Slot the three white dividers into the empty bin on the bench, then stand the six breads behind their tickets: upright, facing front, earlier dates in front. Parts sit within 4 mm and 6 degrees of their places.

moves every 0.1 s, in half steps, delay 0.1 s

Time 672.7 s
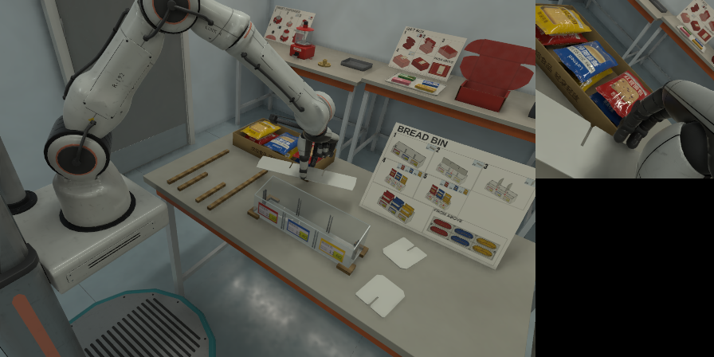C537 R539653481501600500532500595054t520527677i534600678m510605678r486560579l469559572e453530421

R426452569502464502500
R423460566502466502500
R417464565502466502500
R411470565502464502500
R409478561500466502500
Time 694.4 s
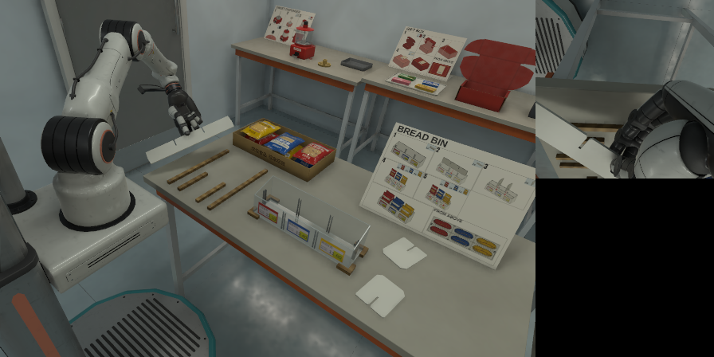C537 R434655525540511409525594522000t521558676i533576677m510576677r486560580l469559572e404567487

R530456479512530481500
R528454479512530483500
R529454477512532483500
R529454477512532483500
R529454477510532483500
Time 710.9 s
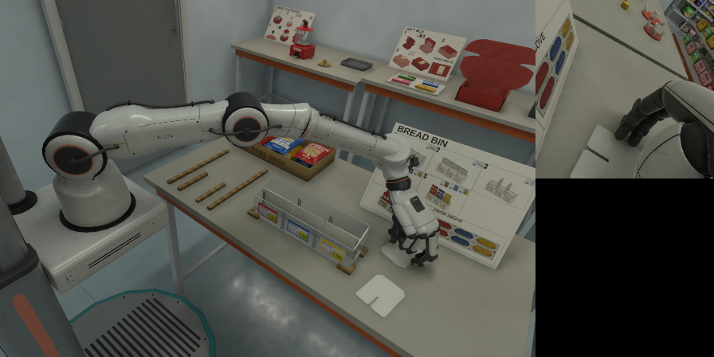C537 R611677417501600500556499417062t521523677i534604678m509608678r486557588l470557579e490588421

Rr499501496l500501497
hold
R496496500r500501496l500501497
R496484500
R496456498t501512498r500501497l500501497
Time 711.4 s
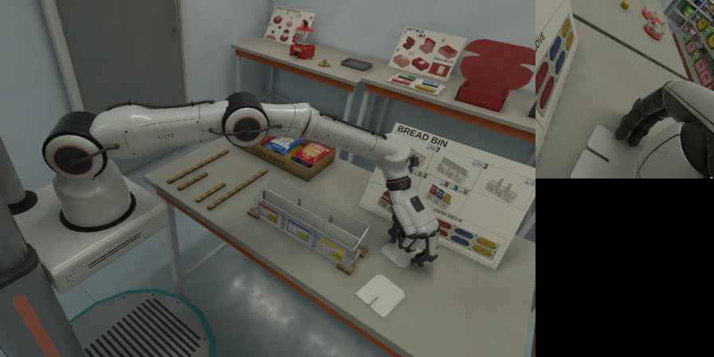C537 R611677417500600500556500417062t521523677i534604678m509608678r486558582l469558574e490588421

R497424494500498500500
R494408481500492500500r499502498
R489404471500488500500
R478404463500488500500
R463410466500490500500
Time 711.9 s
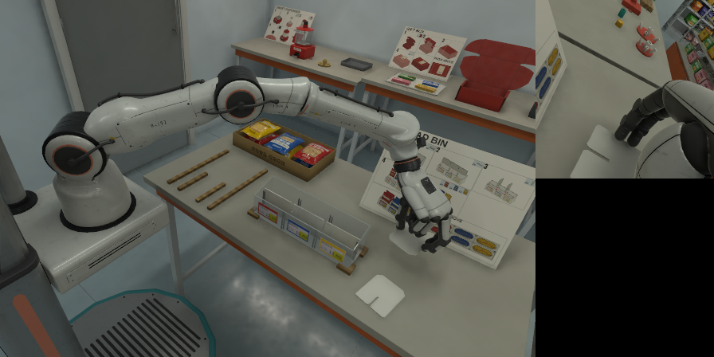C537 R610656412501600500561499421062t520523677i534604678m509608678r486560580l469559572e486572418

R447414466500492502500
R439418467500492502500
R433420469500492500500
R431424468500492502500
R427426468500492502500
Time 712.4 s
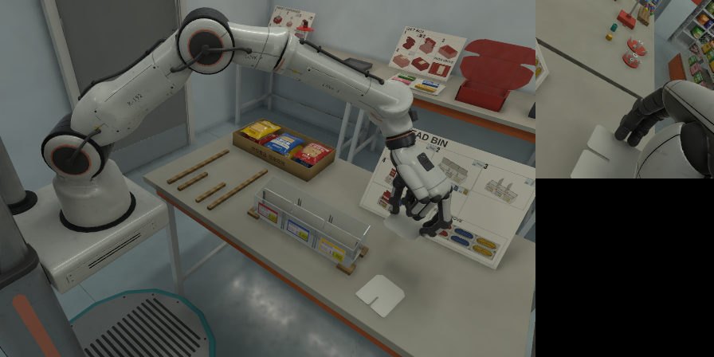C537 R595635403502600500568499426062t520523677i534604678m509608678r486560580l469559572e471545412

R425430470502494502500
R423434472502494502500
R421434471500494502500
R416438475500494504500
R416442477500494504500
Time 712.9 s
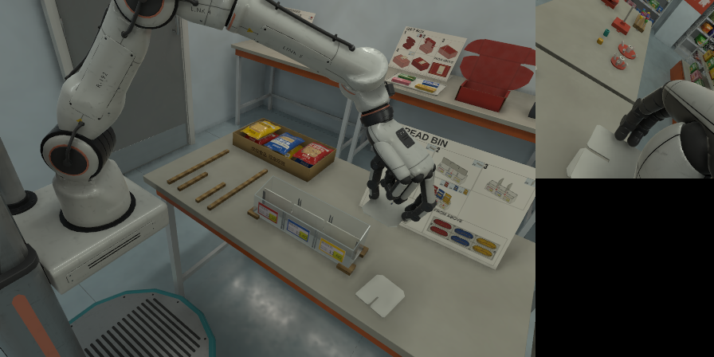C537 R575617395502600500573499431062t520523677i534604678m509608678r486560580l469559572e450526407

R414446477500494502500
R410448478500492502500
R412450478500492504500
R422456480500494504500
R443468486
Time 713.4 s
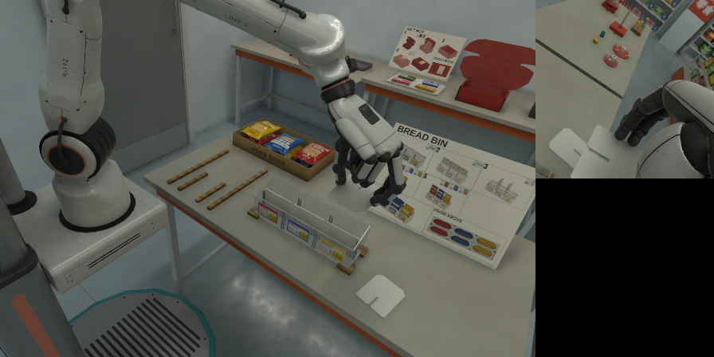C537 R551603388502600500577499436062t520523677i534604678m509608678r486560580l469559572e424515405

R463480492
R482490496
hold
hold
hold
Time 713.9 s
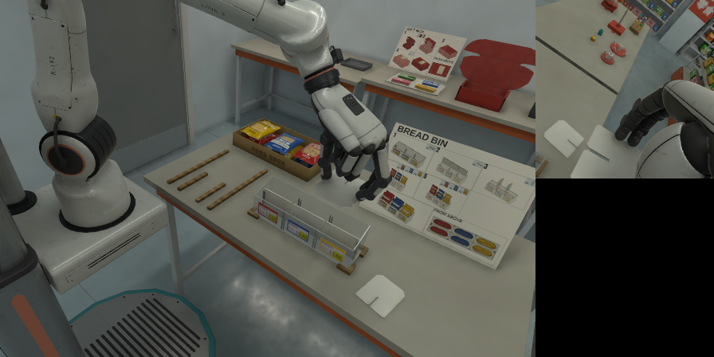C537 R544600386501600500578499437062t520523677i534604678m509608678r486560580l469559572e414513404

R500498502500498500500
hold
R498502500
R498510500e500512500
R500522500e500526500
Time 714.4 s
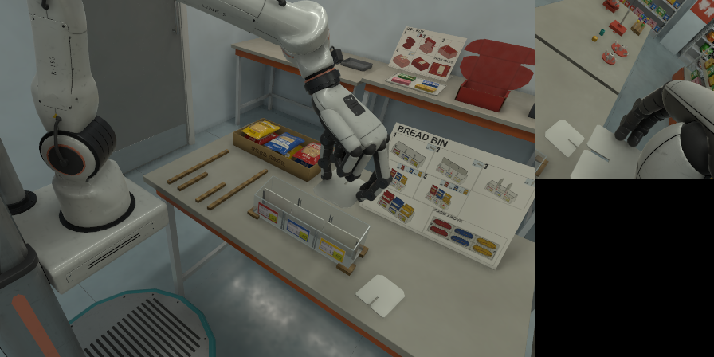C537 R544600386500600500578499438062t520523677i534604678m509608678r486560580l469559572e415513404

R500534502e500538500
R498544502e502542500
R498552500e502542500
R500546500e502540500
R498540500e500540500
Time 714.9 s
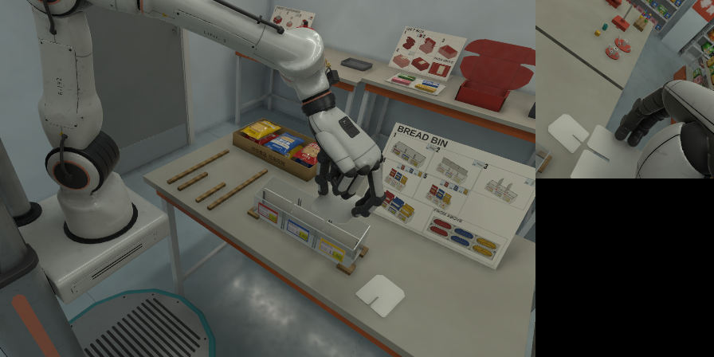C537 R545612386500600500578500438062t520523677i534604678m509608678r486560580l469559572e415523404

R498538502e498540500
R498540502e500540500
R498540500e500540500
R498538500e500540500
R498538500e500540500
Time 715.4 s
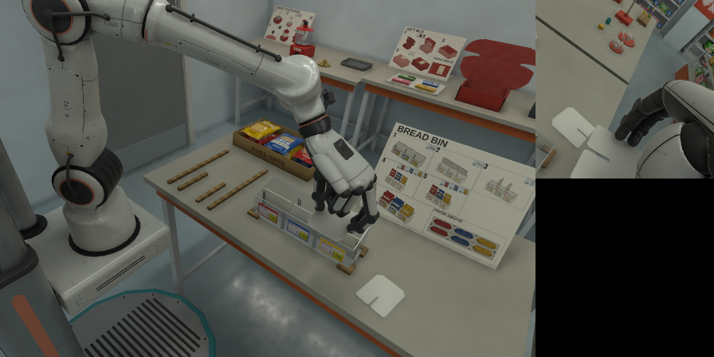C537 R544623386500600500578500438062t520523677i534604678m509608678r486560580l469559572e415534404

R498536500e500540500
R498536500e500540500
R500536502e500540500
R500538502e500540500
R498536500e500540500
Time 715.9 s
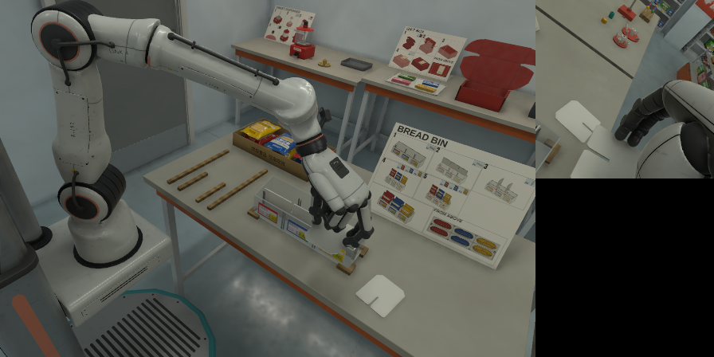C537 R545634386500600500578499438062t520523677i534604678m509608678r486560580l469559572e415545404

R498528500e498540500
R500514500e498528500
hold
hold
hold
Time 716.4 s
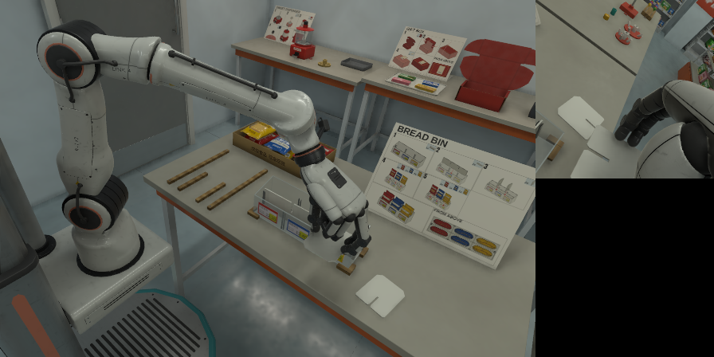C537 R545639386500600500578499438062t520523677i534604678m509608678r486560580l469559572e415553404

hold
hold
R498530502
R498564502
R498592502
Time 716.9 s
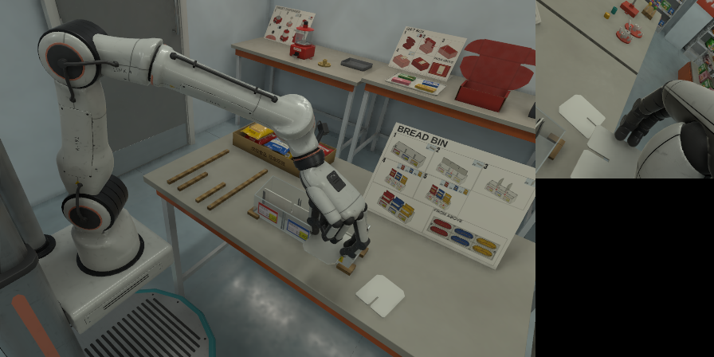C537 R544643386500600500578500438062t520523677i534604678m509608678r486560580l469559572e415553404

R498600500500502500500
R498606500
R498602502
R498584502
R496562502
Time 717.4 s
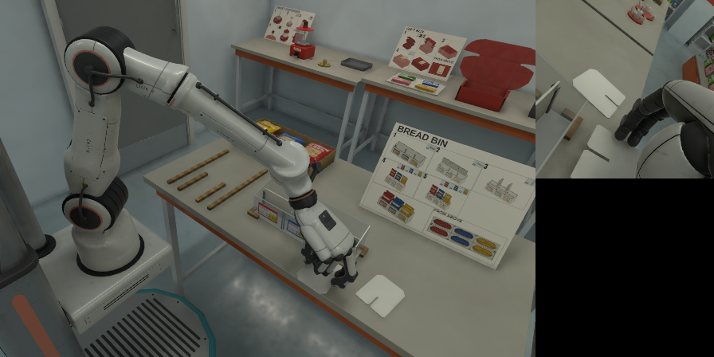C537 R545670387499600500578501437062t520523677i534604678m509608678r486560580l469559572e426555404

R498540500
R498524500
R498510500
hold
hold
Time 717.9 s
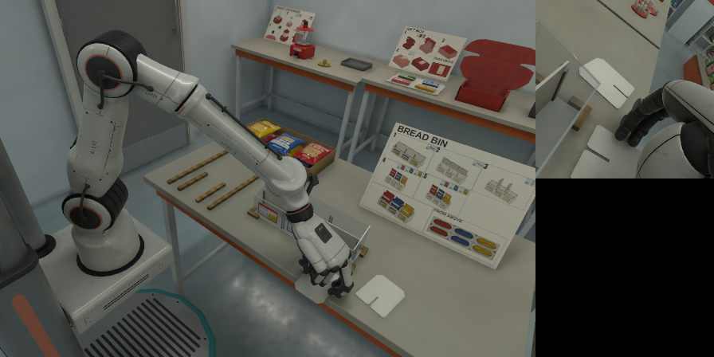C537 R545678387501600500578499437062t520523677i534604678m509608678r486560580l469559572e431556404

R498504500502500502500t502510499i500497500m500496499r500501501l500500501
Rt501502500i500504500m500502500r500499505l502497503
Rt501493500i500513500m500510500r500497512l501498506
Rt501490500i500516500m500512500r500499508l501498507
Rt500488500i500516500m500510500r500499504l500499505
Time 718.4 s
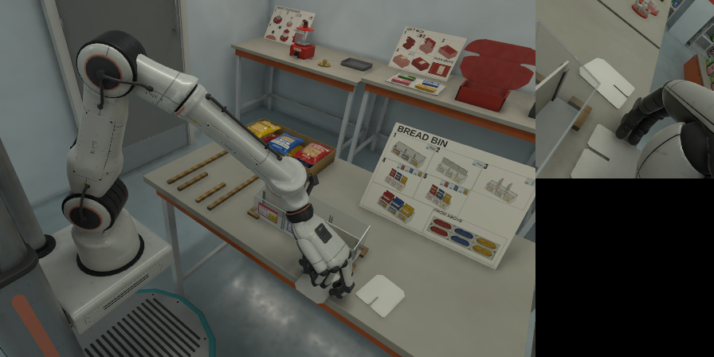C537 R545678387500600500578500437070t521521677i534612678m509614678r486557588l470557577e430556404

Rt500490500m500506500r500500503
Ri500504500m500504501r500500503l500500502
Ri500499500m500504501r500500503l501500502
Ri500498500r500500502l501500502
Ri500497500l501500502
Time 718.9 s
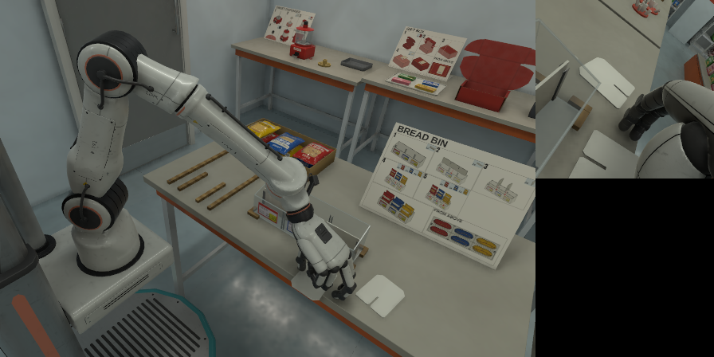C537 R545678387500600500578500437090t521509677i533622678m509620677r486558593l470556582e431556404

Rt501500500l500500502
Rt501501500m500504501
Rt500502500
R496490500t500505500i500494500m500496501
R496470500502502500500t500511500i500488500m500489500
R486454497510508501500t500512500i500488500
R473454493520514502500t500511500i500488500m500488499
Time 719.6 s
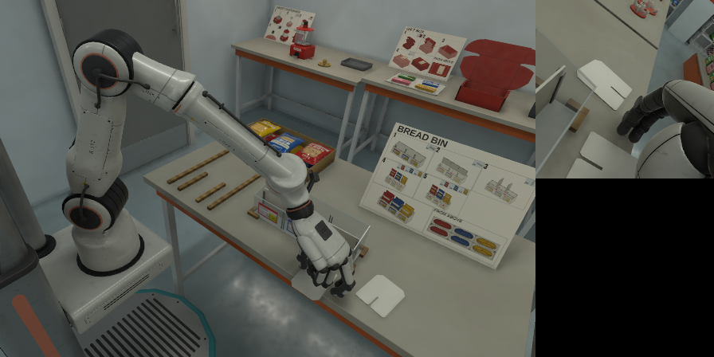C537 R544674387500600501577501436074t522517677i534611678m509613678r486558594l470556584e429556404

R461462488526520503500t500510500i500488500m500488500
R455468487530522503500t500509500i500489500m500488500
R455470489532522503500t500510500i500488500m500489500
R459472490530522505500t500510500i500495500m500489500
R461476488530522505500t500510500i500495500m500495500
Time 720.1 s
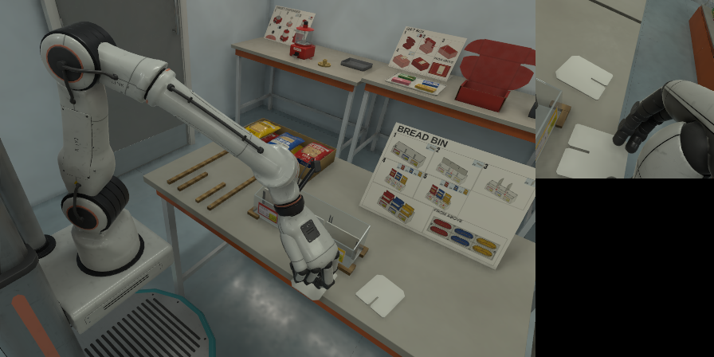C537 R533665385501596527563520425040t522533677i534593678m509595678r486558594l470556584e417553403

R463482486530522505500t500505500i500499500m500499500
R465488484530524505500t500507498i500494499m500496499r500500499l501500499
R469490485530522503500t499501500i500498500m500498500r500499500l501500500
R471494485532522503500t500504499m500498499
R476498483532522505500t501516496i499494498m500494497r500500497l500500498
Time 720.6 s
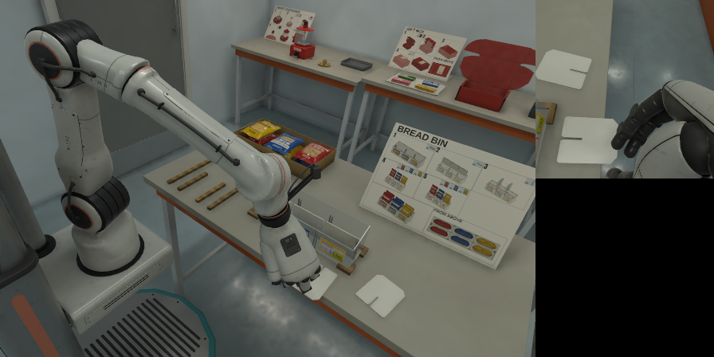C537 R525660382506585552546544423025t521542676i534588678m509589677r486557594l470556584e411552402

R480502484530522505500t500502500i500501500m500500501r500501500l500500501
R482506484528522503500t500506499i499496499m500497500r500501499l500500499
R481510486528522503500t499492503i501504502m500504502r500500502l500500502
R486510484530522503500
R488514485530522505500i501503501
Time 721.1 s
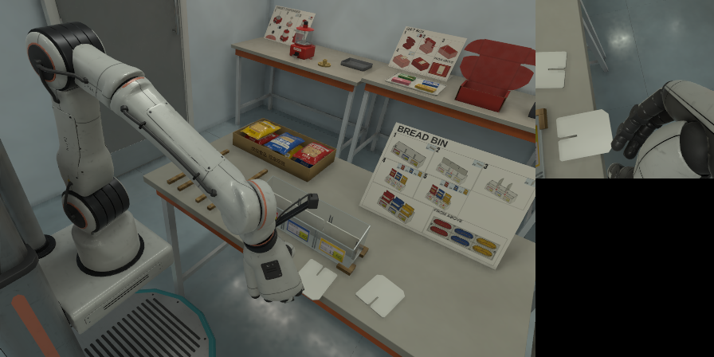C537 R520661379517568571528566430019t521547676i533587678m509587677r486557593l470556584e413552400

R490518485530522505500
R494520485530522503500
R496522485528522503500
R500526486528522503500
R503530488530524503500
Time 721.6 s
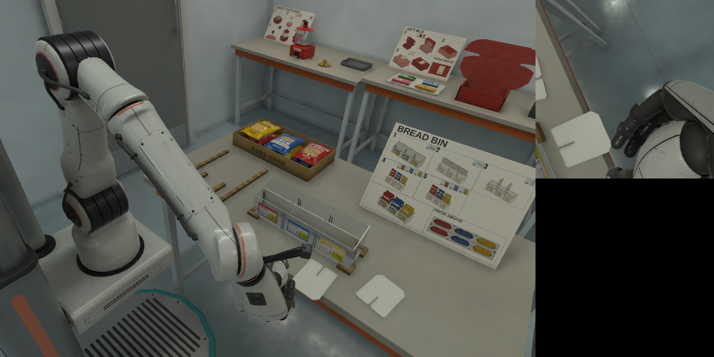C537 R519665376531547583512584448024t521544677i534589678m509589678r486557594l470556585e419554393

R507534487530524503500
R509536487528522503500
R513540487528522503500
R517544488528524503500
R519544488528524503500
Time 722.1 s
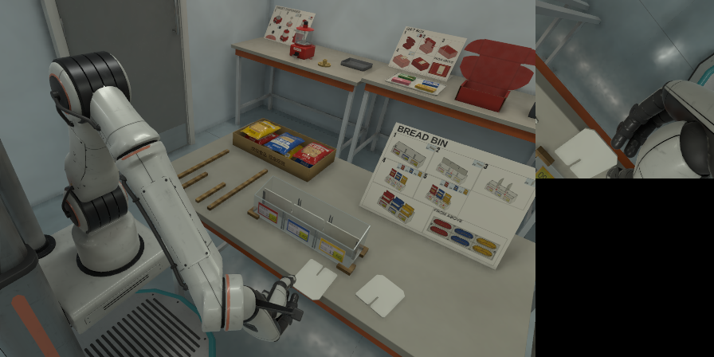C537 R523674372548524584500596472024t521544677i534589678m509589678r486557594l470556585e429559382

R519542490528522503500
R517536494522518502500
R511524495514514501500
R504512498508508501500
hold
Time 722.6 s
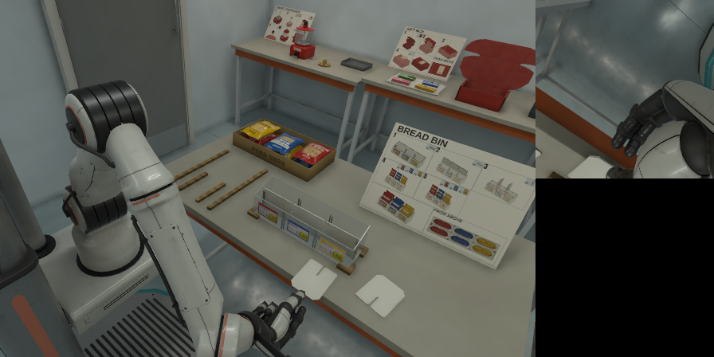C537 R529683370561508579495600493024t521544677i534589678m509589678r486557594l470556585e438566371

hold
R500498502
hold
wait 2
R500500504
R502500504
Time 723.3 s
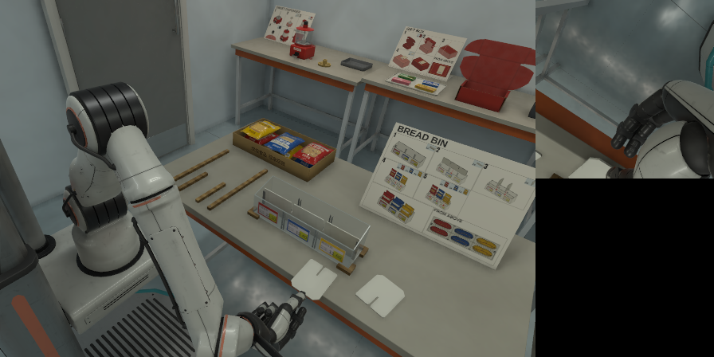C537 R529683370561508579495600494024t521544677i534589678m509589678r486557594l470556585e439567370

hold
hold
hold
R503498512
R509498525
R516498538
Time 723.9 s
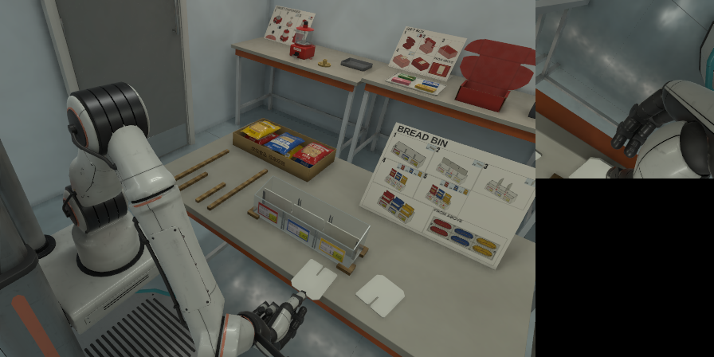C537 R529683371561508579495600494024t521544677i534589678m509589678r486557594l470556585e439567371

R517496544498500502500
R514496538
R509498525
R503500510
R500498504
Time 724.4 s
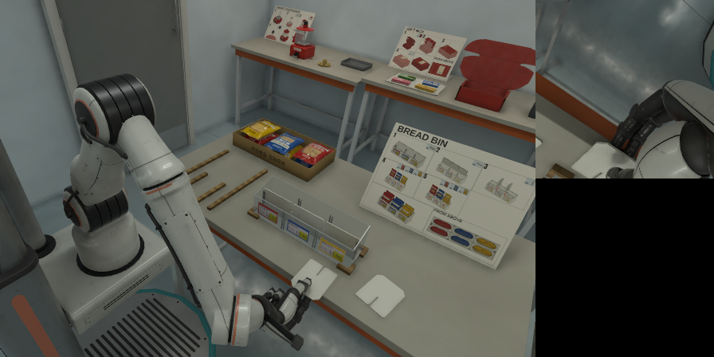C537 R533683380561509579494600493024t521544677i534589678m509589678r486557594l470556585e440565376

hold
hold
Rt500504500i500496500m500497500
Rt500507500i500494500m500495500
Ri500494500m500495500
Rt500506500i500494500m500495500
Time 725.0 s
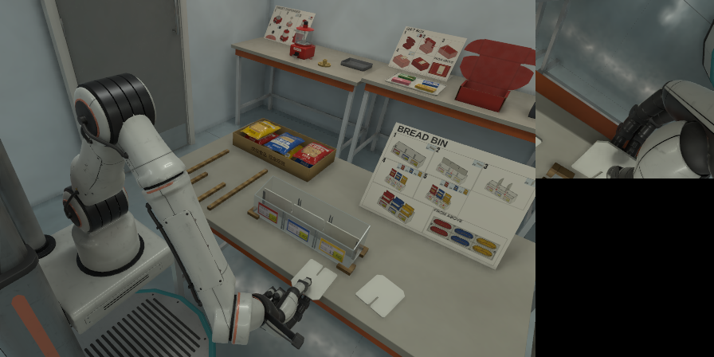C537 R533683380561509579494600493017t521547677i534586678m509587678r486557594l470556585e440565376

Rt500505500i500494500m500495500
Rt500505500i500494500m500495500
Rt500505500i500493500m500495500
Rt500505500m500495500
Rt500501500i499498499m500495500
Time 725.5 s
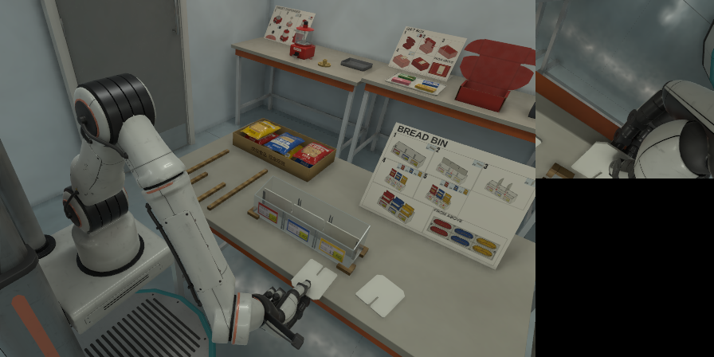C537 R533683380561509579494600493001t521555677i534577679m509579678r486557594l470556585e440565376

Rt501508497i498494498m500497498r500500499l501500499
Rt502522491i497488495m499492495r500500496l501500497
Rt504534485i496482493m499487492l501500496
Rt504536484i495481492m499485492r500500496l501500496
Rr500500496l501501496
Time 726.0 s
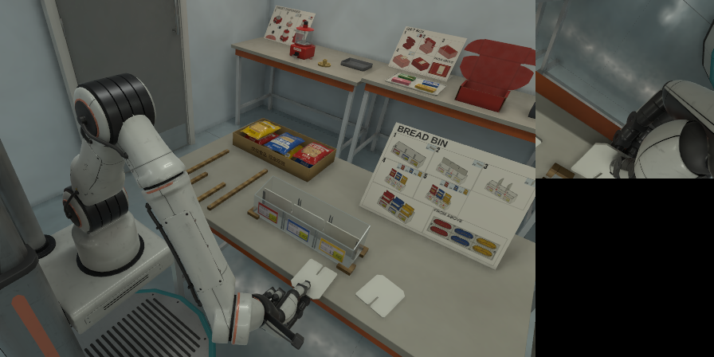C537 R533683380561509579494600493000t521557676i534575679m509576677r486557591l470556582e440565376

Rm498485492r500500496
Rr500501496l500501497
Rr500501496l500501497
R500496502
R498486500r499501496l500501497
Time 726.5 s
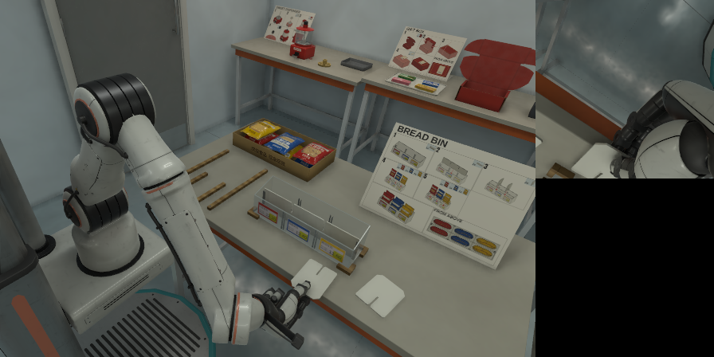C537 R533683380561509579494600493000t521558676i534575679m510576677r487558585l470557577e440565376

R496470500
R492448501494496499500r499501497l500501497
R487430505488490499500
R482416514480484496500r500502499l500501499
R482410520474480495500
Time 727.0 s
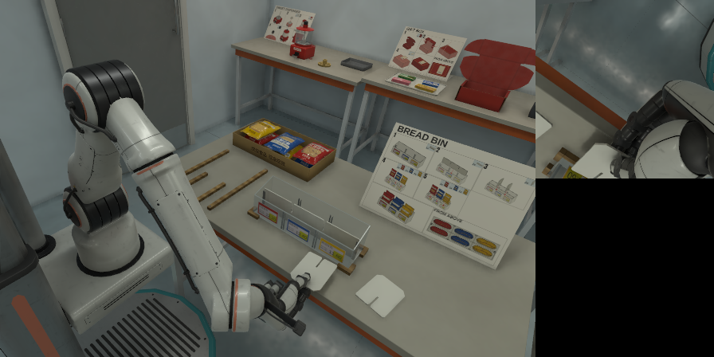C537 R532673380559513580495599488000t521558676i534575679m510576677r486558580l469559573e433560381

R479408524470478497500
R481408526468478497500r499502499
R483412526470478497500
R487416527470476497500
R491422529470476497500
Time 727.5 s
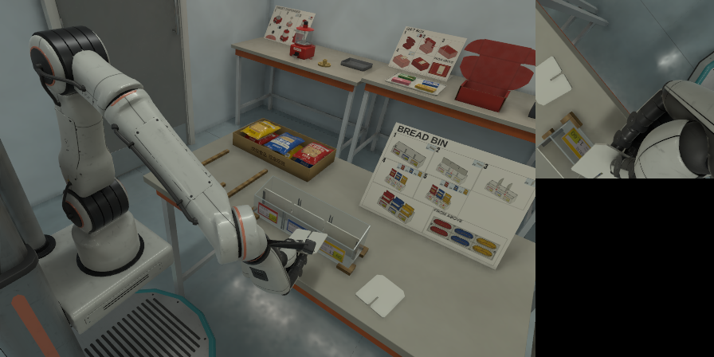C537 R525650386545534583502592461000t521558676i534575679m510576677r485561579l469560572e414553398

R497426532470476497500
R501434532470476497500
R503438532470476497500
R506444535470478495500
R508450535470478495500
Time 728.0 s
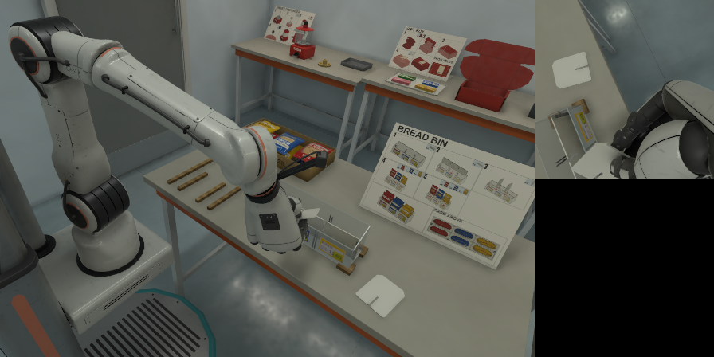C537 R523632393529557577516577438000t521558676i534575679m510576677r485561579l469560572e402552405

R510454537472478497500
R512458538472478497500
R516462536470478497500
R518466536470480497500
R520472538470480497500
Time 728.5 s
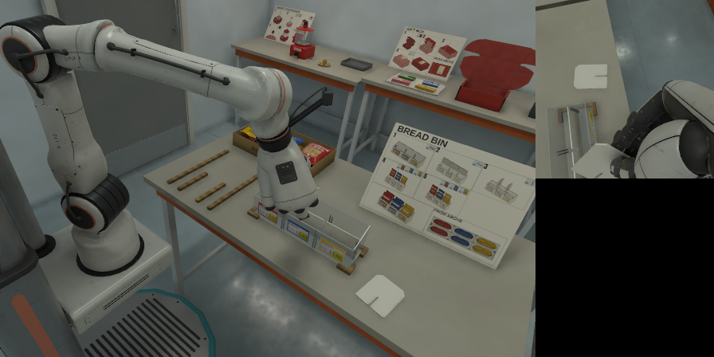C537 R526621402518576563532556423000t521558676i534575679m510576677r485561579l469560572e398552406

R522478539470478495500
R524484539472478495500
R526488539472480497500
R528496537470480497500
R532504536470478495500
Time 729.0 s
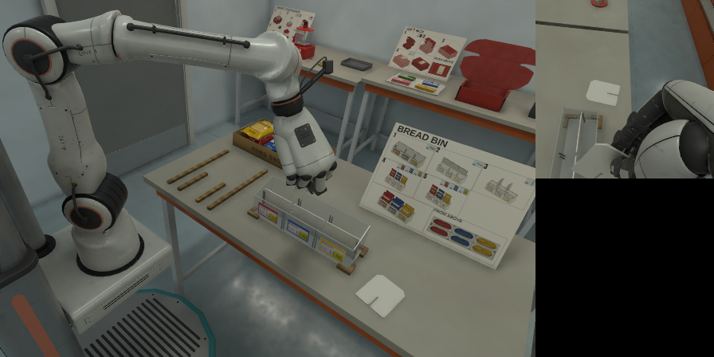C537 R531616411510591541549531419000t521558676i534575679m510576677r485561579l469560572e402552404

R536512536470478495500
R539518534472480495500
R539526534472480495500
R541530533470480497500
R541532531472480497500t506535485
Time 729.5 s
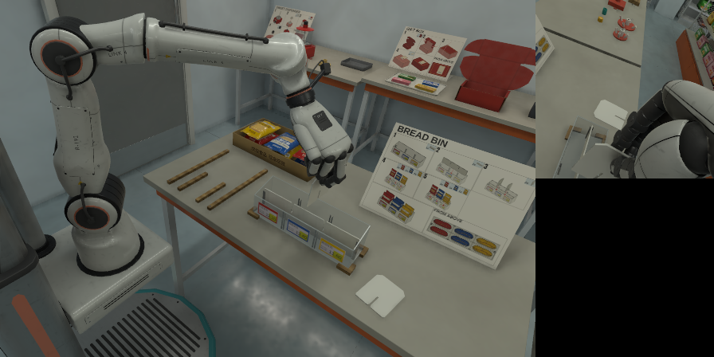C537 R542620419508599515565506425000t521558676i534575679m510576677r485561579l469560572e411552406

R537530528474482495500
R526522521480486496500
R515512514488492497500
R508506505
R500502500500498498500
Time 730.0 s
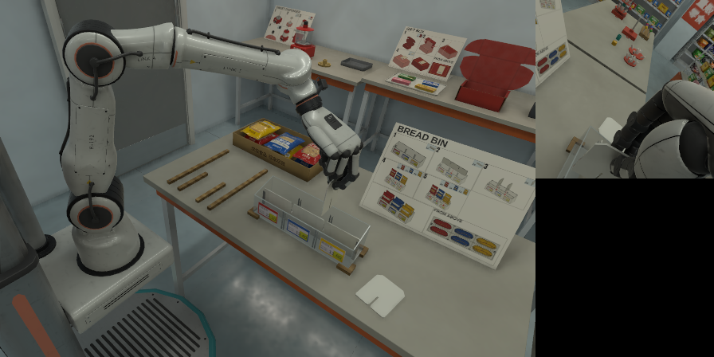C537 R550627425509599495575490435000t521558676i534575679m510576677r485561579l469560572e420554411

R498498498
hold
hold
hold
R498498498
R496498496
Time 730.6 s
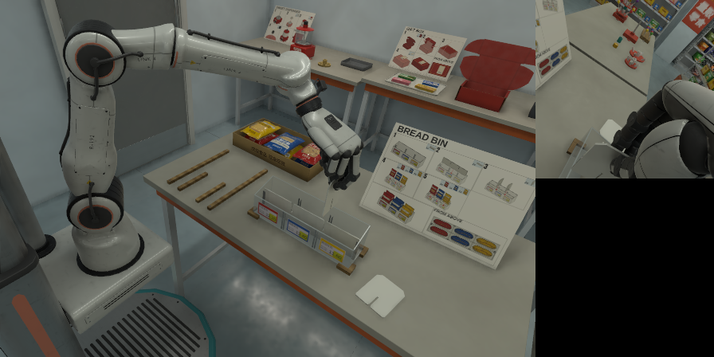C537 R551627425510599495576489436000t521558676i534575679m510576677r485561579l469560572e420554411

hold
hold
hold
R494508501500502500500
R490518501
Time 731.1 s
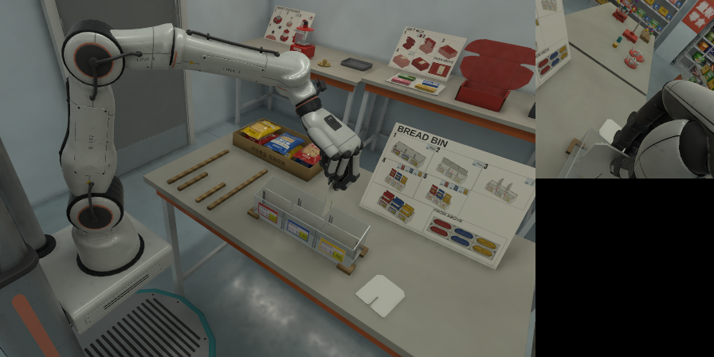C537 R551627424510599495576489436000t521558676i534575679m510576677r485561579l469560572e420554410

R492524501
R496528500
R498530500
R498532500
R498538500
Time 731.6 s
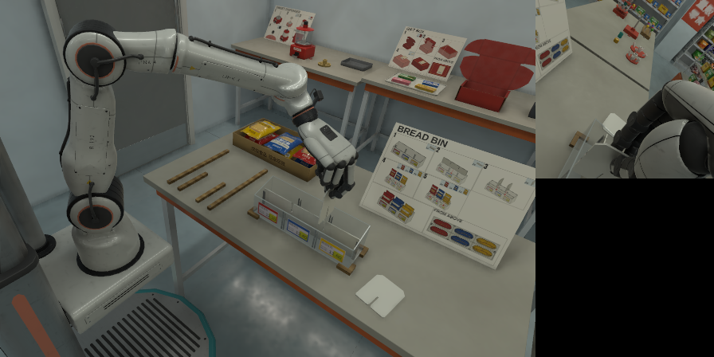C537 R549635424510599495575489435000t521558676i534575679m510576677r485561579l469560572e420554411

R498548500500502500500
R498552498
R498554498
R498552498
R498548500
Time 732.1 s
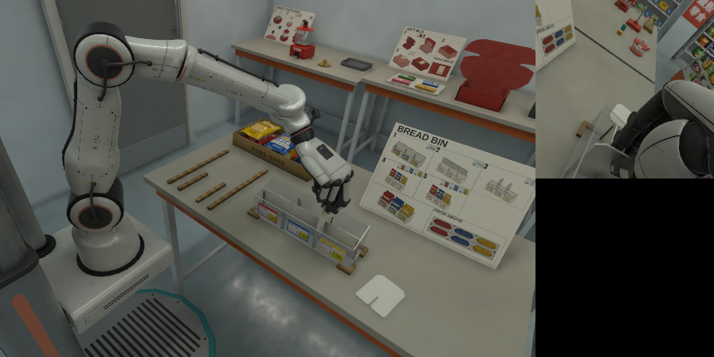C537 R549649424510599494575489435000t521558676i534575679m510577677r485561579l469560572e424555412

R498534500
R498520500
R498508500
hold
hold
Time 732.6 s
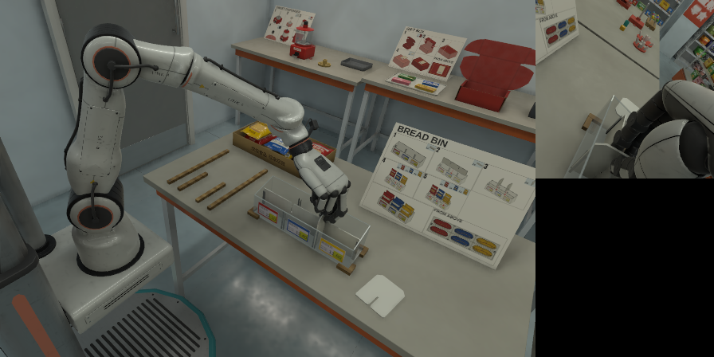C537 R549656424510599495575489435000t521558676i534575679m510577677r485561579l469560572e426555413

hold
Rt503518494i498491497m499492496
Rt500499500i500499500m500499500
Ri500501500m500501500
Rt500499500i499501500m500501500
Rt500499499i499502499m500502499
Rt500498499i500502499m500502499
Rt500493500i500509499m500507500r500498505l501497503
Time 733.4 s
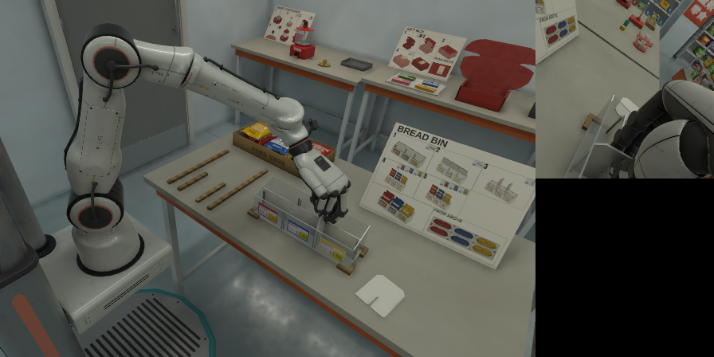C537 R549656424510599495575489435002t521555677i534578679m510579678r485561579l469560572e426555413

Rt500494500i500507499m499506500l500498504
Ri500504500m499503501r500497509l501497508
Rt500499500m499499500r500499506l501500505
Ri500499500r500500505l501500503
Rm500499500r500500503l501500502
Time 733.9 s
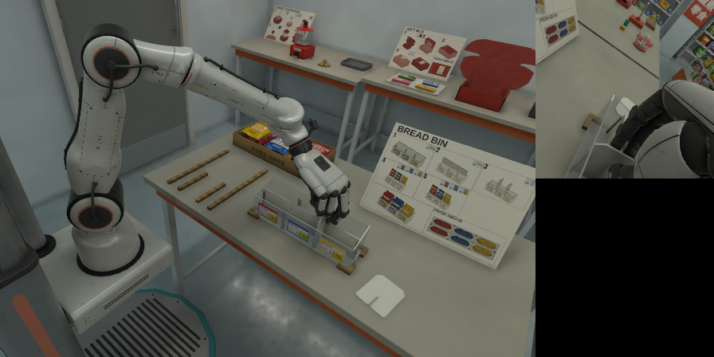C537 R549656424510599495575489435014t521549676i534585678m509585678r486558588l469556580e426555413

Rr500500503l500500502
Rr500500503l500500502
Rr500499502l500500502
R500488500t500494500i500506500m500506500r500499502
R500468500t500488500i500512500m500512500l501499501
R513450493t500484500i500516500m500516500l501499501
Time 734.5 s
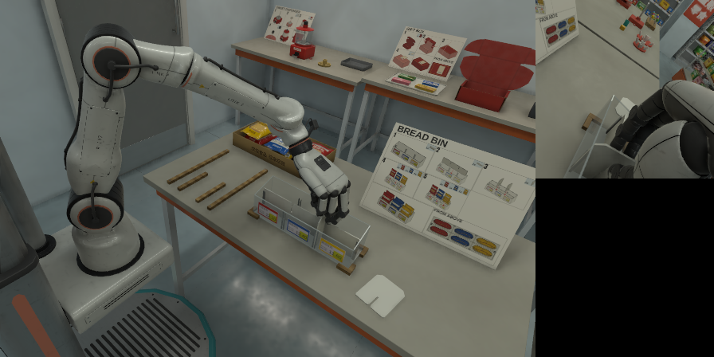C537 R549655424510599495575489435016t521548676i534585678m509585678r486557593l469556583e426555413

R536442484500500502500t500482500i500517500m500517500
R561446474502502502500t500482500i500517500m500517500
R580450466502504502500t500482500i500517500m500517500
R587462457502504502500t500484500i500516500m500516500
R588474449502504502500m500510500
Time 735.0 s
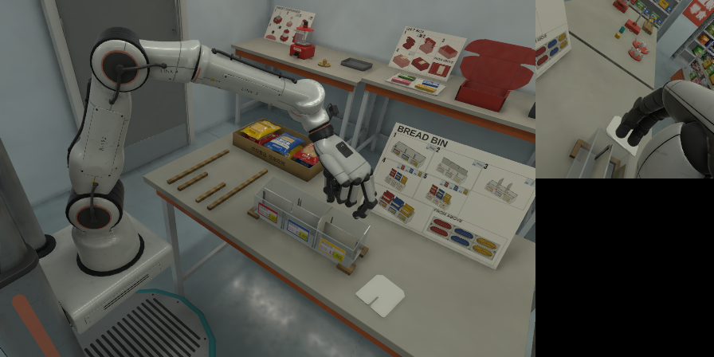C537 R562641419508600495574491433070t521521677i534612678m509612678r486557594l470555584e433557413

R583488440502506502500
R578500432502506500500
R568518425502506500500
R555534421502506500500
R537550421502506500500
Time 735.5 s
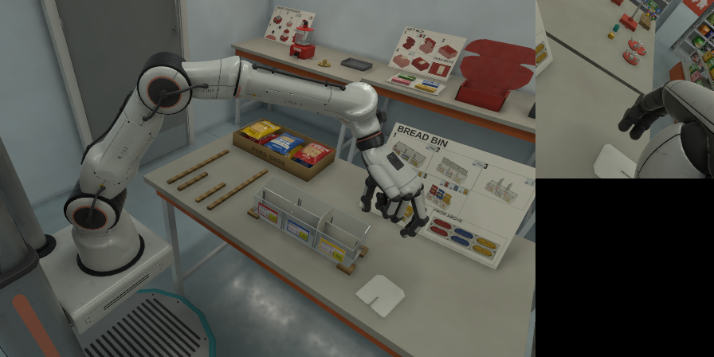C537 R584640403503600497571496430090t521511676i534622678m509622678r486557594l470555584e453567411

R514564427502506500500
R493572437502506500500
R478576445500506500500
R474568457500504500500
R479548474
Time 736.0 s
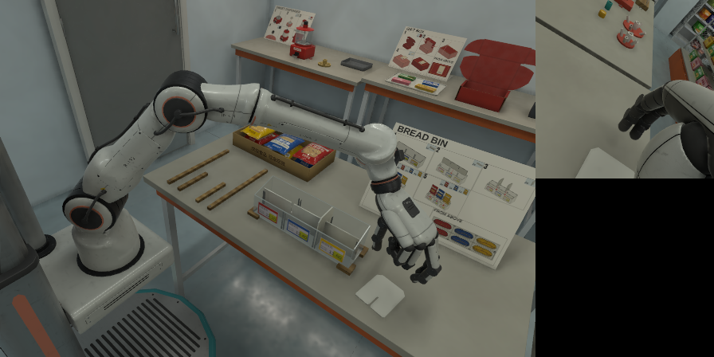C537 R587657385500600499567500426090t521511676i534622678m509622678r486557594l470555584e460573405

R488524485500502498500
hold
hold
hold
hold
